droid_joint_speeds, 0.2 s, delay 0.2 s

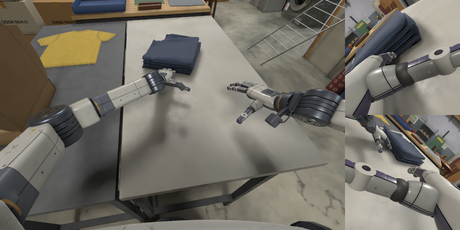R joints 83 85 -99 129 44 -30 44, 492 -279 82, 28 12 -95, 87 39 31, 96, tips 122 1 32, 26 132 109, 4 139 114, -16 133 108, -36 119 90. L joints 64 14 -78 69 22 -46 56, 726 -16 -15, 29 -9 -95, -91 27 -30, 96, tips 122 -2 32, 25 -133 108, 8 -131 119, -15 -134 108, -35 -118 91. Torso joints 612. Base. Head -3 52. Camera 124 -4 517, 62 -3 -78, -5 -100 0

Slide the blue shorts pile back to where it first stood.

[0.00, 0.00, 0.00, 0.00, 0.00, 0.00, 0.00, 0.00, 0.000, 0.000, 0.000, 0.000, 0.000, 0.000, 0.000, 0.000, 0.000, 0.000, 0.000, 0.000, 0.000, 0.000, 0.000, 0.01, -0.13, 0.04, -0.29, -0.03, 0.16, -0.02, 0.00, 0.000, 0.000, 0.000, 0.000, 0.000, 0.000, 0.000, 0.000, 0.000, 0.000, 0.000, 0.000, 0.000, 0.000, 0.000, 0.000, 0.000, 0.000, 0.00, 0.00, 0.00]
